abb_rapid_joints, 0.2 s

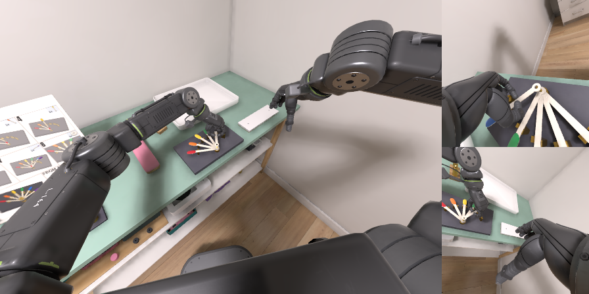R joints 144 71 -121 135 83 -75 64, 421 -239 1074, 0 0 -100, 100 0 0, 81, tips 13 -10 103, 18 89 104, 3 90 105, -11 90 102, -24 88 86. L joints 76 8 -78 59 101 -66 -53, 561 -78 880, 1 0 -100, 12 99 1, 1, tips 15 -29 90, 16 -47 92, 6 -37 53, -9 -36 47, -18 -35 43. Torso joints 670. Base. Camera 129 -16 1336, 62 -12 -77, -18 -98 0
T_ROB_R: MoveAbsJ [144.0,70.5,-121.1,135.4,83.1,-75.5,64.3], vmax, fine, tool0;
T_ROB_R: g_MoveTo 80.6;
T_ROB_R: Set_thumb [12.6,-10.4,103.3];
T_ROB_R: Set_index [17.7,89.0,104.3];
T_ROB_R: Set_middle [3.3,89.6,105.3];
T_ROB_R: Set_ring [-10.5,89.9,102.2];
T_ROB_R: Set_little [-23.7,87.8,85.8];
T_ROB_L: MoveAbsJ [76.1,7.5,-78.3,59.0,101.0,-66.3,-53.0], vmax, fine, tool0;
T_ROB_L: g_MoveTo 0.9;
T_ROB_L: Set_thumb [15.4,-28.6,90.5];
T_ROB_L: Set_index [16.0,-46.7,92.3];
T_ROB_L: Set_middle [5.6,-37.4,53.1];
T_ROB_L: Set_ring [-8.7,-36.2,47.3];
T_ROB_L: Set_little [-18.2,-34.9,43.1];
Set_torso [670.4];
Set_base [0.0,0.0,0.0];

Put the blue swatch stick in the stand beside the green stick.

T_ROB_L: MoveAbsJ [74.9,7.2,-78.4,58.0,100.6,-65.6,-54.0], vmax, fine, tool0;
T_ROB_L: g_MoveTo 0.1;
T_ROB_L: Set_thumb [15.2,-34.5,88.2];
T_ROB_L: Set_index [16.6,-42.0,89.6];
T_ROB_L: Set_middle [5.6,-37.5,53.1];
T_ROB_L: Set_ring [-8.8,-36.5,47.1];
T_ROB_L: Set_little [-17.7,-34.4,43.2];
Set_base [-0.1,0.0,0.0];
